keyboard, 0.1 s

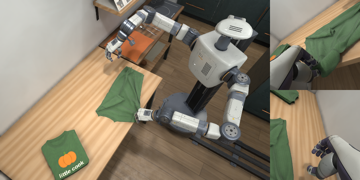R -70 883 838, 7 100 3, -91 7 -42, 34, tips 15 22 125, 21 72 126, 4 72 125, -12 72 122, -27 74 109. L 105 1077 521, -18 98 11, 94 21 -27, 0, tips 15 -39 125, 22 -53 126, 4 -52 126, -13 -47 122, -28 -49 109. Base. Camera 1917, 6 83 56, 100 -7 0

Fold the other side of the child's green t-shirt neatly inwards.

R> d3 f1 w1
